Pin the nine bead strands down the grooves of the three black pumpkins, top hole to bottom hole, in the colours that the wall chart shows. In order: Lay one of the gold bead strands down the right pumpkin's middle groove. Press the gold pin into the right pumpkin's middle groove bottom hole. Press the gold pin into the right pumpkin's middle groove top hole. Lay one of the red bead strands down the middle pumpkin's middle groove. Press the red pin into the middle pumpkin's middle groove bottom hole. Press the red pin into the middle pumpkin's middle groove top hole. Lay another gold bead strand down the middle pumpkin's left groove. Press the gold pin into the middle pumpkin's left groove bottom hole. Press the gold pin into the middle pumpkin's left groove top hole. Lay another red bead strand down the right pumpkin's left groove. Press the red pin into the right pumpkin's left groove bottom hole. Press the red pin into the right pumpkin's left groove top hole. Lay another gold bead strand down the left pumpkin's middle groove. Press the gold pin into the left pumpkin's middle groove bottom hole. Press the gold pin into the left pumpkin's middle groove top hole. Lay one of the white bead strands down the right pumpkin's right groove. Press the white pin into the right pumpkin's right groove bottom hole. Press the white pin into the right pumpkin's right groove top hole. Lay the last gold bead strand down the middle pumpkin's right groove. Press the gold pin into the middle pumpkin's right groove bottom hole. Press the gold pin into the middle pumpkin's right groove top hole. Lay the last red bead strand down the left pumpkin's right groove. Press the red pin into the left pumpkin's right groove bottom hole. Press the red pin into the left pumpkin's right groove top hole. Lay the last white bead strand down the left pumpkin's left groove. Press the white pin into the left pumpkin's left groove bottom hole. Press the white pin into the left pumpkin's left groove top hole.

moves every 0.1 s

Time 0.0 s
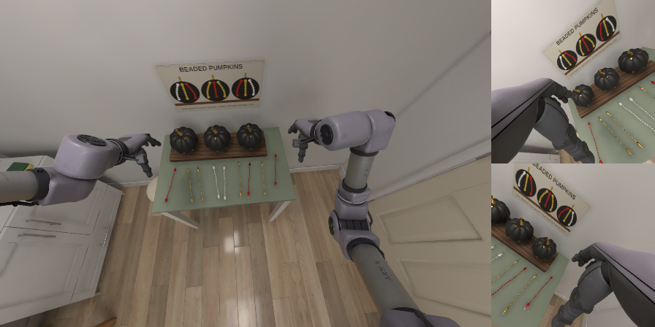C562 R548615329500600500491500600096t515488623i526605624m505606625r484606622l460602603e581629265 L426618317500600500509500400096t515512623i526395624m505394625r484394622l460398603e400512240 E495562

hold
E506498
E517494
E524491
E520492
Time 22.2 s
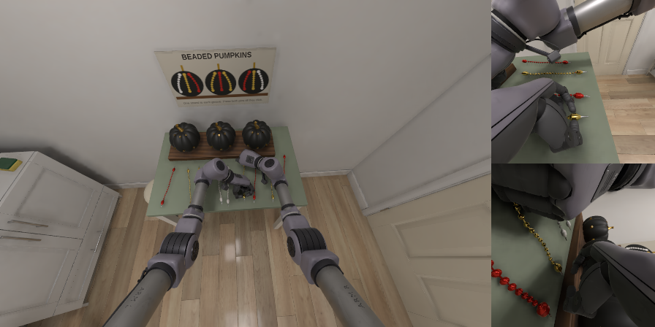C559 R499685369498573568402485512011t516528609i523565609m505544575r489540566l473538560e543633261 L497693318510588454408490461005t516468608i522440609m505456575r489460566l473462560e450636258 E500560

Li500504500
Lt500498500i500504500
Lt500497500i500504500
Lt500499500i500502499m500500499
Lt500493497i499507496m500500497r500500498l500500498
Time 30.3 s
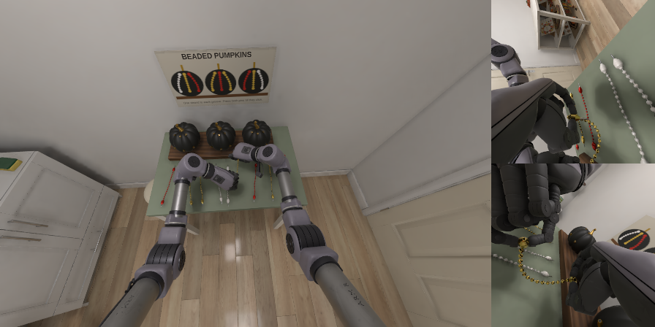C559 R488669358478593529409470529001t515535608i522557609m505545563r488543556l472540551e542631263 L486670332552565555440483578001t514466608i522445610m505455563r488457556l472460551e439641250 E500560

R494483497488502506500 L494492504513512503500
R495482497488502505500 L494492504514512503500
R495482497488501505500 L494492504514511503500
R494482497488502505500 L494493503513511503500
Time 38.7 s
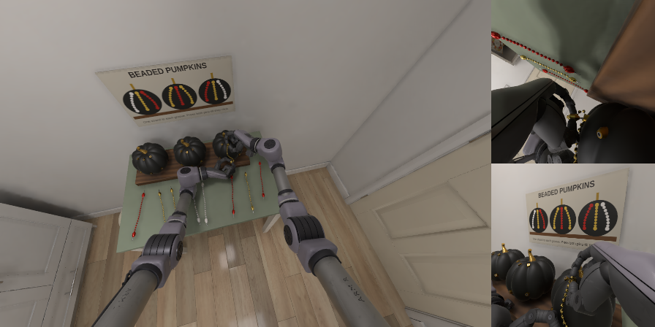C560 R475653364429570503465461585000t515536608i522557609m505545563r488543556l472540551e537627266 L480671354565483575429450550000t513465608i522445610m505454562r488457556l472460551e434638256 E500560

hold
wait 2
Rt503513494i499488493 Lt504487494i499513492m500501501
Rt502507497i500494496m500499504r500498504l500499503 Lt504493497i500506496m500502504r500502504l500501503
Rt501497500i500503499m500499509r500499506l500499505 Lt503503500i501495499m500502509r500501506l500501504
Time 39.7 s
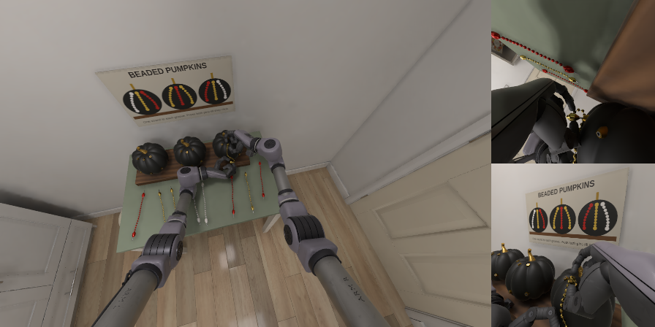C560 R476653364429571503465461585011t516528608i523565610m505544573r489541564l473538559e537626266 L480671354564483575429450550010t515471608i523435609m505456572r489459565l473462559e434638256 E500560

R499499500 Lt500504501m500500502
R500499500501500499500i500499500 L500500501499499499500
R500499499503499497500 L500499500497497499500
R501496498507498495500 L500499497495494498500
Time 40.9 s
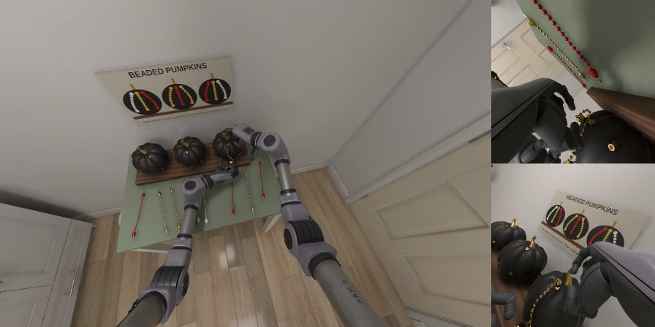C560 R482646367456585529441448562011t515528608i522564610m505544574r489540566l473538559e537629264 L478670350528504596408474528011t515472609i523435609m505456574r489459566l473463559e439650233 E500560

R510506520513496488500 L497495501490486495500
R508513523513496488500 L497495501490487495500
R506518524513497488500 L496496500490487496500
R504517520512498490500 L496496500490486496500
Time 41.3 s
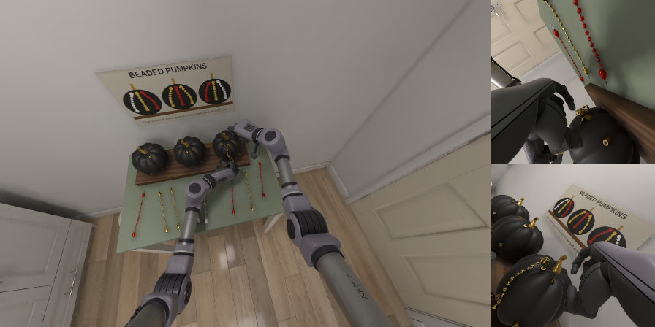C560 R486651377470585543428450548011t515528608i522564610m505544574r489540566l473538559e538622270 L476668350508518598402483511011t515472609i523435609m505456574r489459566l473463559e442651229 E500560

R502511513510498492500 L497497501490486495500
R500505506507498494500 L499498501490487495500
L499498500490487495500
R500502500 L499499500491488496500
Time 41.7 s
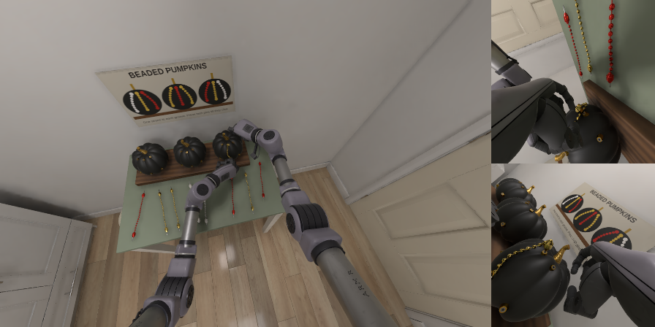C560 R487654381476582551423452541011t515528608i522564610m505544574r489540566l473538559e538619272 L475668350490533594401490493011t515472609i523435609m505456574r489459566l473463559e443652227 E500560

R500506499 L500500500493490497500
R500508499 L500500501495493497500
R500509498 L499502503
R500507498 L499502505
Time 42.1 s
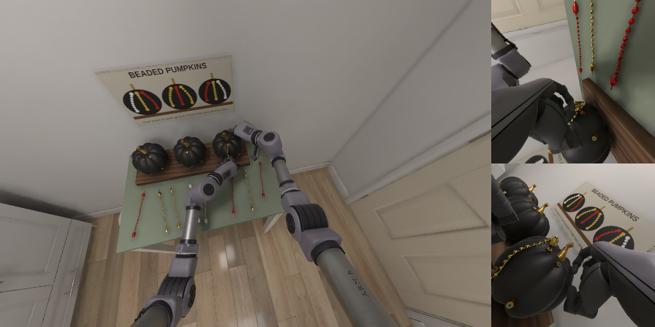C560 R487657380476582551423451541011t515528608i522565609m505544574r489540566l473538559e538619272 L474668351481541589402493483011t515472609i523435609m505456574r489459566l473463559e445651228 E500560

R500506498 L500503506
R500506497 L500503506
L499503507i500498502
L498503507i500497504
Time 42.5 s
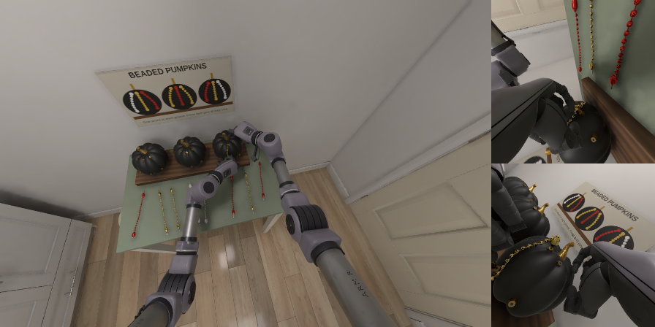C560 R487657380475582552423451541012t515528608i523566609m505544574r489540566l473538559e538620272 L474669353482541589402494483009t515472609i522438606m505456574r489459566l473463559e445651230 E500560

L497503508
R499505499500500499500i500498501 L497503507i500496505
Li500495505
Ri500498502 L497502504i500494506
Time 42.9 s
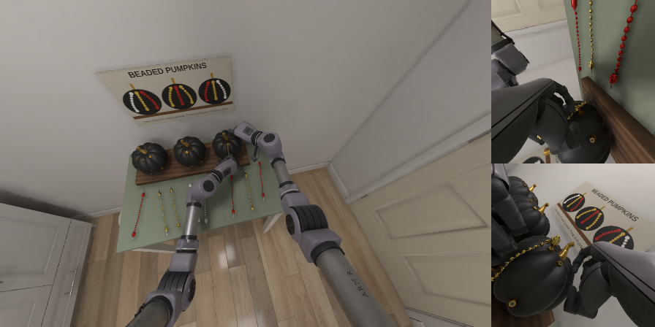C560 R487657380476582552423451541011t515528608i523565609m505544574r489540566l473538559e537620272 L474670354482541589402494483009t515471609i522438607m505456574r489459566l473463559e444651231 E500560

R499502500 L498500499i500493506
R499497500500499498500i500498502 L499497492
R498488497500497497500 L502493483i500494504
R497480493501495495500 L504491478
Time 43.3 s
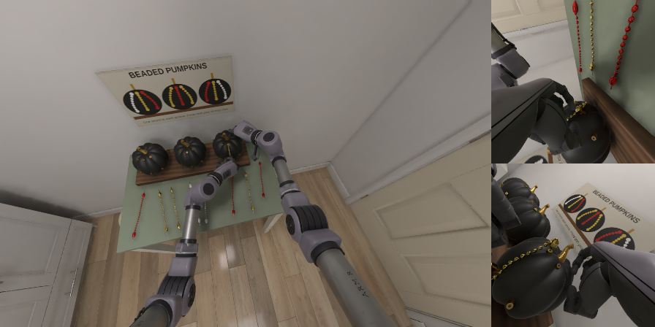C560 R486655380476583551421453539010t515528608i522563611m505544574r489540566l473538559e538620271 L474668350482541589402493483012t515471609i523432613m505456574r489459566l473463559e445652227 E500560

R496481489502492492500i500501499 L504492482i500502498
R495486485502490490500 L502495489i500504497
R494489484502489489500 Li500504497
R494493484502488489500 L500499499
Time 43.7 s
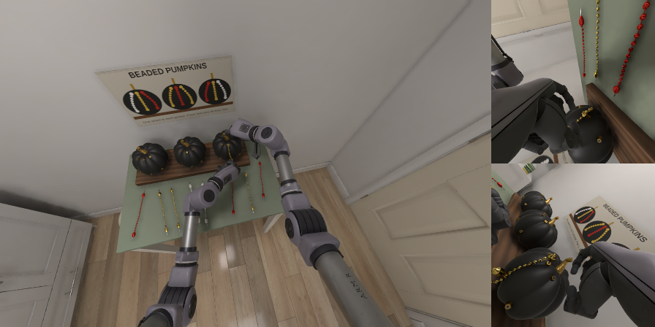C560 R485648374481584551411464527011t515528608i522564610m505544574r489540566l473538559e537622269 L475665344481541589402493483011t515472609i523435610m505456574r489459566l473463559e446653222 E500560

R495496483502488489500
R495499483502488489500 L500500500
R495502484502489489500
R495503486502490491500
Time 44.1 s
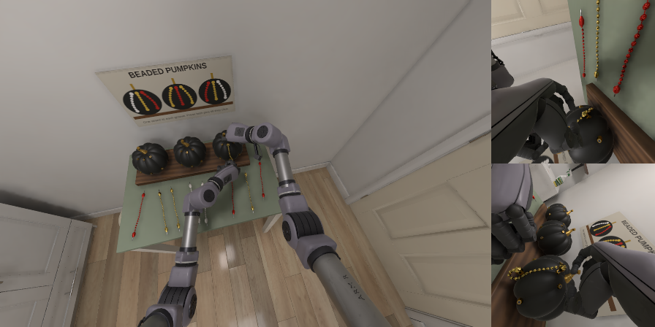C560 R482647366487585552403479509011t515528608i522564610m505544574r489540566l473538559e535624268 L475665344482541589402493483011t515472609i522436610m505456574r489459566l473463559e446653222 E500560

R496504489501492493500
R497504492501495495500
hold
R500501499500499499500
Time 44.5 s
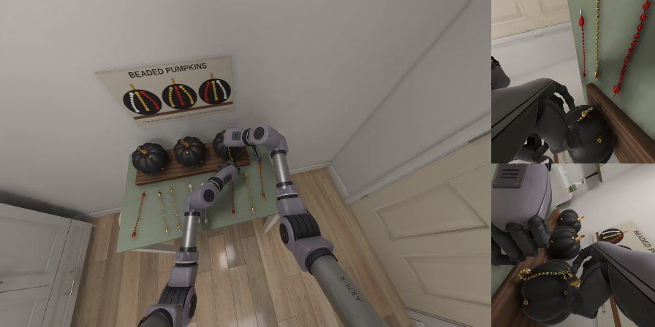C560 R481649363489585552401487501011t515528608i522564610m505544574r489540566l473538559e533625267 L475665344482541589402493483011t515472609i522436610m505456574r489459566l473463559e446653222 E500560

hold
hold
R500502502499500500500
R500504503
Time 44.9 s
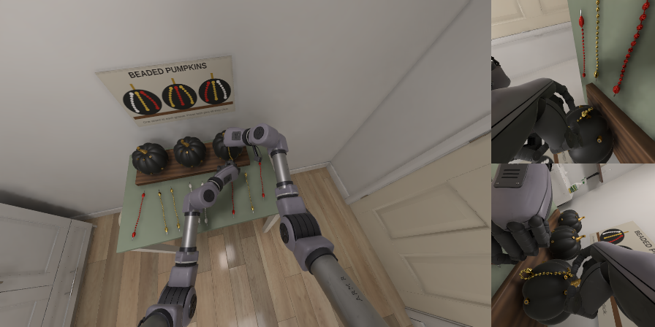C560 R481649363489585552401487500011t515528608i522564610m505544574r489540566l473538559e534624267 L475665344482541589402493483011t515472609i522436610m505456574r489459566l473463559e446653222 E500560

R499504504
R499505503i500501500
R499506503
R499507503i500503502
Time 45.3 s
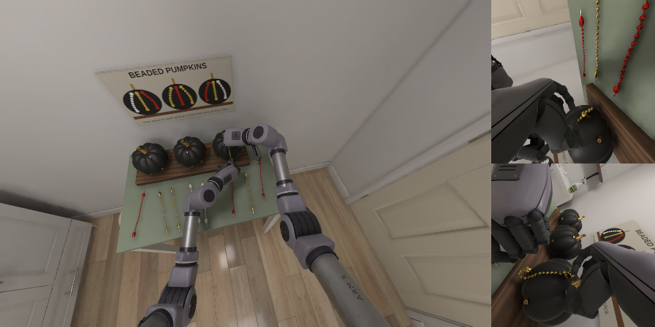C560 R481650364489585551401487500010t515528608i522562607m505544574r489540566l473538559e534623268 L475665344481541589402493483011t515472609i522436610m505456574r489459566l473463559e446653222 E500560

R499508503i500504504
R500509504
R500509504i500505506
R500507503i500505505
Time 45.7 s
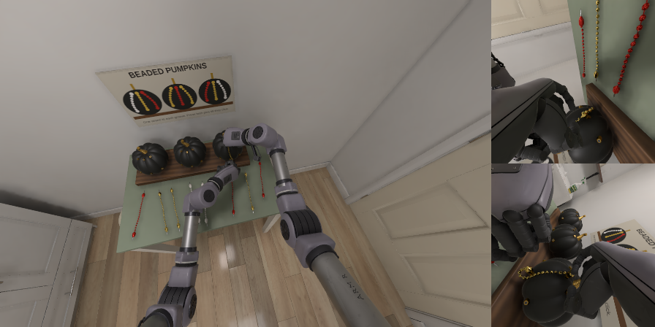C560 R480651365488585551401486500010t515528608i522562607m505544574r489540566l473538559e534622269 L475666344482541589402493483011t515472609i522436610m505456574r489459566l473463559e446653222 E500560

R500507503i500506506
R501507503500501499500i500507506
hold
R501506503i501508507
R502502500i501509507
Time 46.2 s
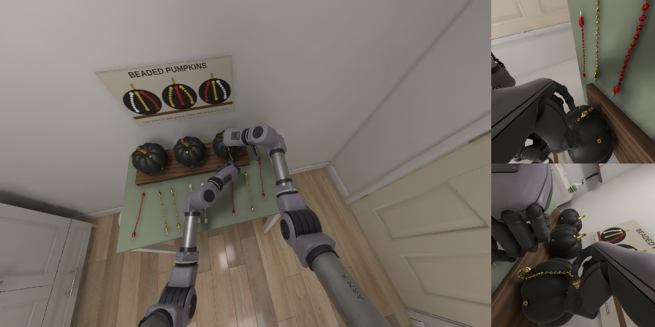C560 R480651365488585551401486500010t515528608i522562607m505544574r489540566l473538559e534622269 L475666344482541589402493483011t515472609i522436610m505456574r489459566l473463559e446653222 E500560

R503498497i501510507
R503493495i501509506
R502487493
R501482493i500503501
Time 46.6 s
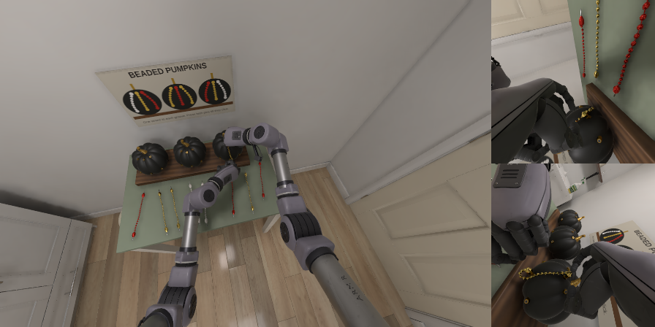C560 R481649363489585551401487500014t515528608i523571614m505544574r489540566l473538559e534624267 L475665344482541589402493483011t515472609i522436610m505456574r489459566l473463559e446653222 E500560

R502481494i500495496
R501485495i500493495
R500490497
R500495498i500497498
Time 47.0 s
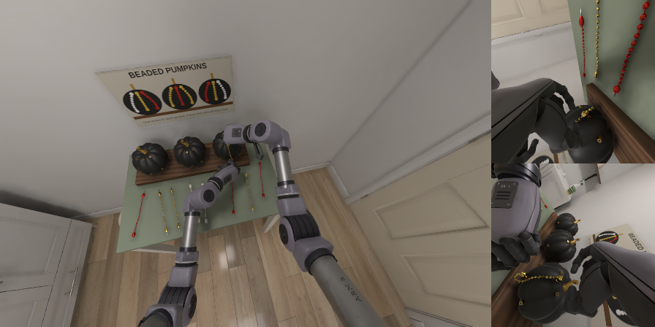C560 R482641361489585551401487501012t515528608i523566610m505544574r489540566l473538559e533625266 L475665344482541589402493483011t515472609i522436610m505456574r489459566l473463559e446653222 E500560

hold
hold
hold
B499500501
B493497511
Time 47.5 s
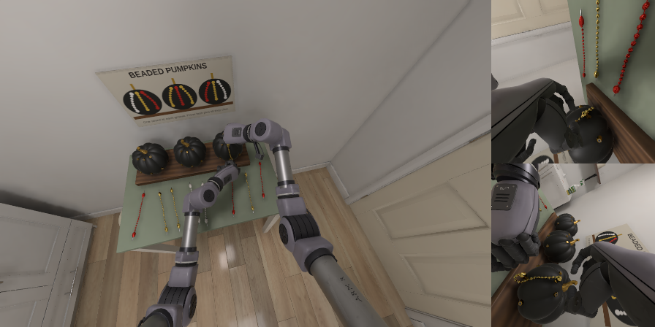C560 R482641360489585551401487500011t515528608i522565610m505544574r489540566l473538559e533625266 L475665344481541589402493483011t515472609i522436610m505456574r489459566l473463559e446653221 E500560

B484491528
B474485545
B469481554
B470482552
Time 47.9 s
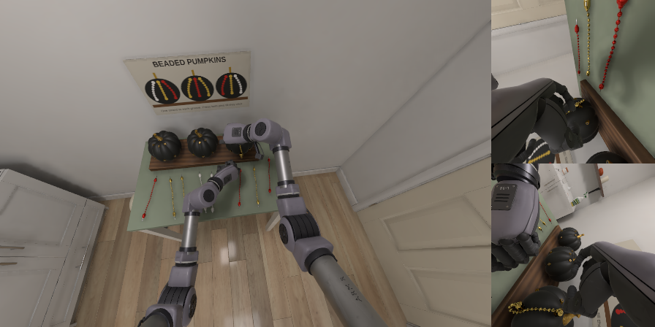C560 R484640352488585551401487497011t515528608i522565610m505544574r489540566l473538559e539624260 L478665336479541589402493480011t515472609i522436610m505456574r489459566l473463559e453652212 E500560

B476486542
B486492524
hold
hold
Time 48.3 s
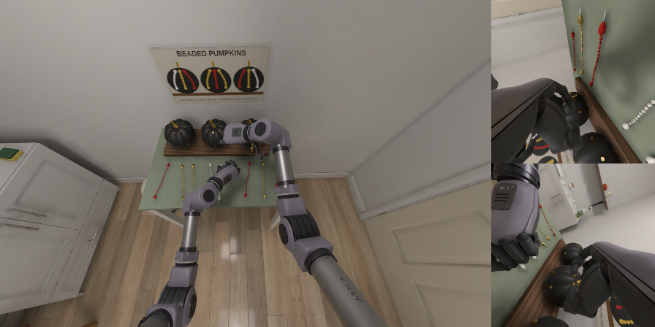C560 R486641360489585551401487500011t515528608i522565610m505544574r489540566l473538559e538624267 L479665344481541589402493482011t515472609i522436610m505456574r489459566l473463559e451653221 E500560

hold
hold
hold
hold
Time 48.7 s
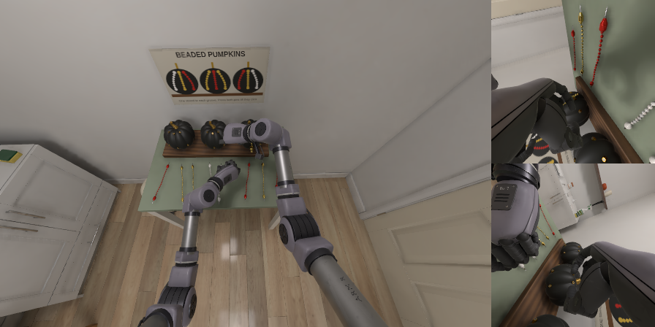C560 R486641360489585551401487500011t515528608i522565610m505544574r489540566l473538559e538624267 L479665344481541589402493482011t515472609i522436610m505456574r489459566l473463559e451653221 E500560

hold
R503503498497500500500 L499502502499500499500
R508506496492499500500 L498504505497500497500
R513510494488498499500 L496507509496499496500
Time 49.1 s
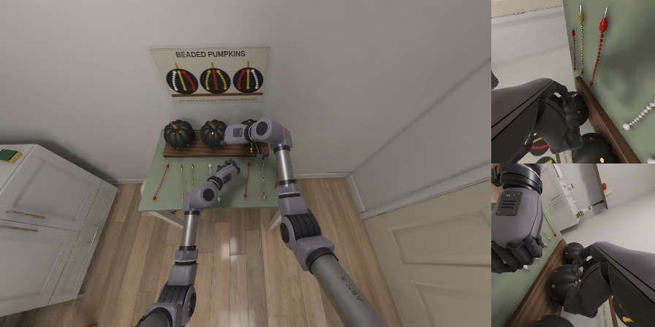C560 R487642359489588546401487500011t515528608i522565610m505544574r489540566l473538559e539624268 L479666345482543588402495482011t515472609i522436610m505456574r489459566l473463559e450652223 E500560

R516513492485498499500 L496510512495499495500
R517515490482499500500 L496511513494499494500
R519517490481499500500 L496511514493499494500
R518517491482499500500 L497510513493500495500
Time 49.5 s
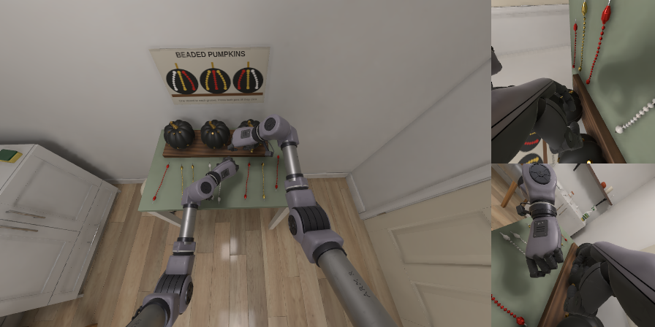C560 R495649354488597523401488501011t515528608i522565610m505544574r489540566l473538559e545620272 L477671350484552584402501481011t515472609i522436610m505456574r489459566l473463559e447651230 E500560

R518520489482499500500 L499509513494501495500
R518524486481500500500 L501508515493501495500
R517528482481501501500 L504508517492502495500
R514531476483502501500 L508508521493502495500
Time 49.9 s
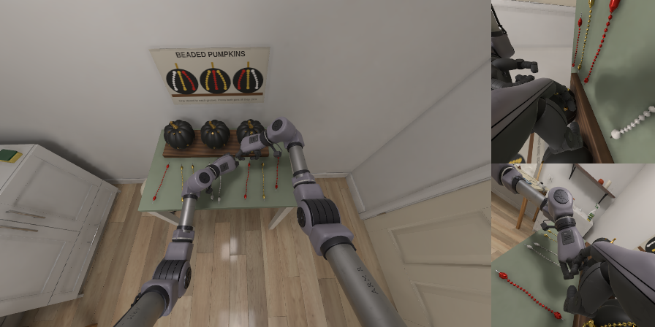C560 R503660347488599495401488504011t515528608i522565610m505544574r489540566l473538559e550616275 L478675357490562578402507482011t515472609i522436610m505456574r489459566l473462559e445647239 E500560

R511534469484503500500 L512508524493502496500
R507536465485504498500 L516506523493503496500
R503535463486506497500 L520504519494504497500
R497534463486508496500 L523503509495504497500
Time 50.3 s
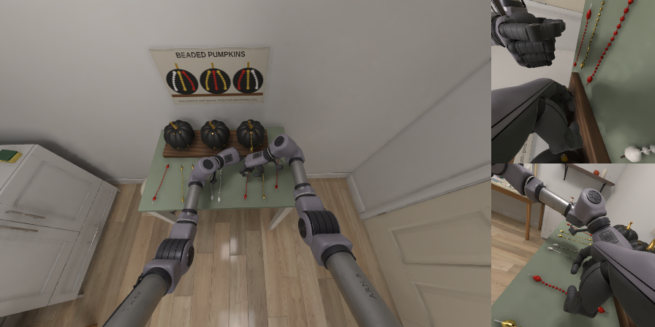C560 R506673334488596476401491512011t515528608i522565610m505544574r489540566l473538559e552626268 L483678366497569572402511485011t515472609i522436610m505456574r489459566l473463559e448639253 E500560

R493533464486509494500 L525502500496504497500
R489528471488509493500 L526504494498504498500
R486523478489509493500 L527505492499504498500
R488516485491508494500 L525506492498504499500
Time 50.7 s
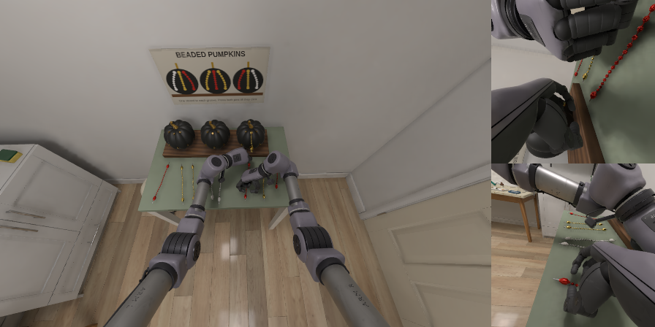C560 R501687318492590457404505527011t515528608i522565610m505544574r489540566l473538559e548634259 L497680365504572569401514491011t515472609i522436610m505456574r489459566l473462559e453637256 E500560

R491510491494506495500 L520505494
R495504497 L511503498500501499500
L503502499
R500500500500500500500 L500500500500500500500
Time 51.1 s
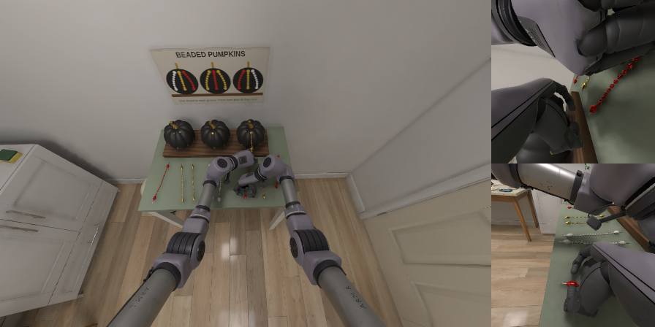C560 R499689315494588452406511532011t515528608i522565610m505544574r489540566l473538559e546635258 L502682363507573568401515494011t515472609i522436610m505456574r489459566l473462559e456636256 E500560

hold
L500500500
hold
R500502501
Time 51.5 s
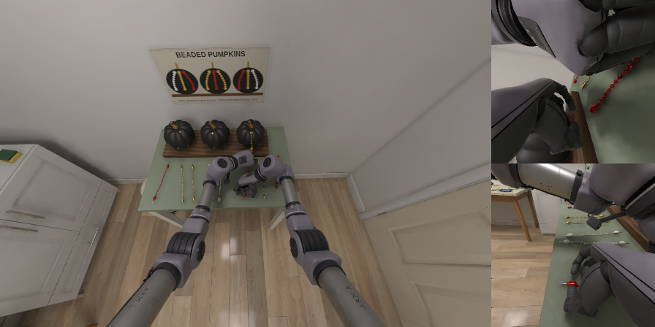C560 R499690315494588452406511532011t515528608i522565610m505544574r489540566l473538559e546635258 L502682363506573568401515493011t515472609i522436610m505456574r489459566l473463559e456636256 E500560

R500505502
R501506501
R501505500
R500505500
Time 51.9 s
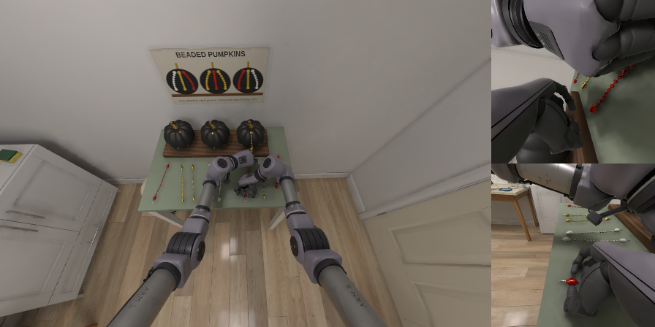C560 R499692315494587452406511532011t515528608i522565610m505544574r489540566l473538559e547634259 L502682363506573568401515493011t515472609i522436610m505456574r489459566l473463559e456636256 E500560

R499505500
R500505500
R500505500
R500505499
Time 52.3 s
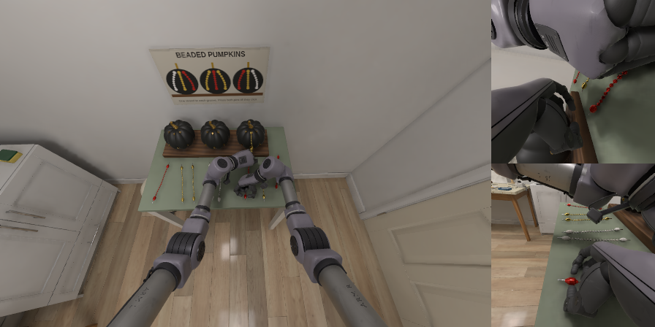C560 R499693316493588453406510532011t515528608i522564609m505544574r489540566l473537559e547634259 L502682363506573568401515493011t515472609i522436610m505456574r489459566l473463559e456636256 E500560

Rt500499501
Rt501501500i500499500r500500499
Rt501504499i500496499m500500497r500500497l500501498
Rt501505499i500495499l500500497
Rt500503499i500497499m500500497r500500497
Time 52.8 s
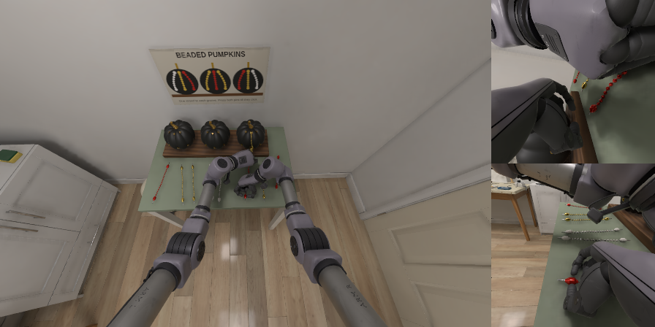C560 R499693316493588453406510532008t516530607i522562608m505544572r489540565l473538557e547634259 L502682363506573568401515493011t515472609i522436610m505456574r489459566l473462559e456636256 E500560

Rt499501500i500499500m500500497r500500497l500500498
R502504498498501500500i500500501m500500497r500500497l500501498
Rt500504499i500496499m500500497
Rt500510497i499491497m500500497r500501498
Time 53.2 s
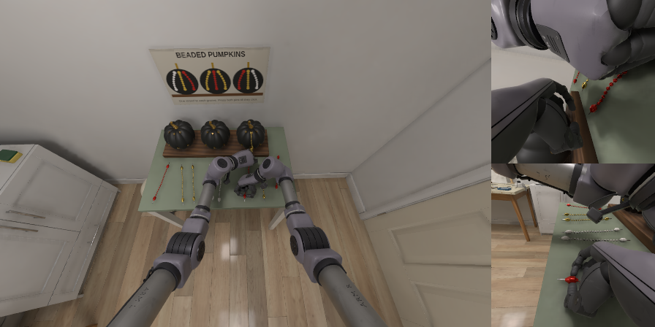C560 R499693316493588453406510532004t516532607i522559608m505544569r489540561l473538555e547634259 L502682363506573568401515493011t515472609i522436610m505456574r489459566l473463559e456636256 E500560

Rt501513496i499489495m500500497r500501498l500501498
Rt501512496i499490496m500500497r500501497
Rm500500497l500501498
Rt501512496i499490495m500501498r500501498l500501498
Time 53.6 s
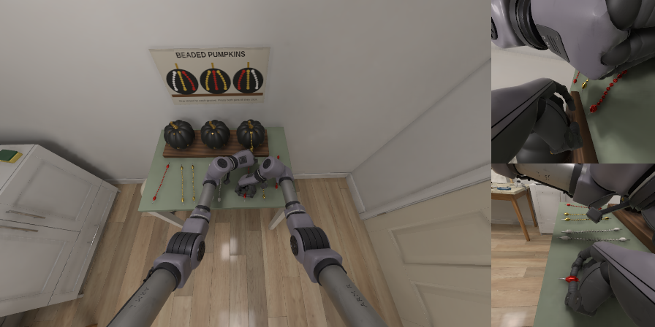C560 R499693316493588453406510533000t516535607i522556608m505544564r488541558l472539553e547634259 L502682363506573568401515493011t515472609i522436610m505456574r489459566l473463559e456636256 E500560

R501501498499500500500t501512495i499489494m500501498
R501497500500499500500r500501499
R502492502502498501500 L498497500
R504486505505497503500t502510496i499491496r500501499 L496492502500501499500
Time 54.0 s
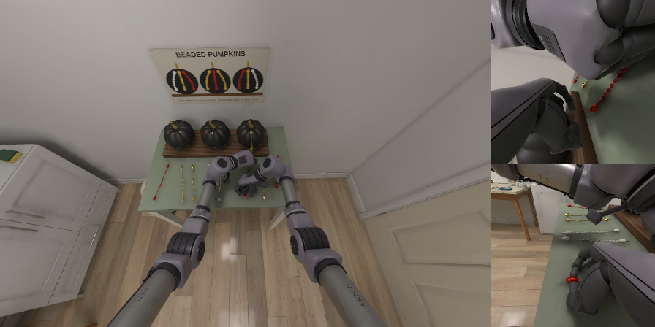C560 R499692316494589454405509531000t514536607i522556608m505545563r488542556l472540551e547634259 L502681363506573568401515493011t515472609i522436610m505456574r489459566l473463559e456636256 E500560

R506486506508495504500t502505498i499495498 L494489503500502498500
R508487507511493505500i500496499 L493487505
R508488506512492506500t502505498 L494490504500501498500
R508488506513491506500 L495494503501501498500
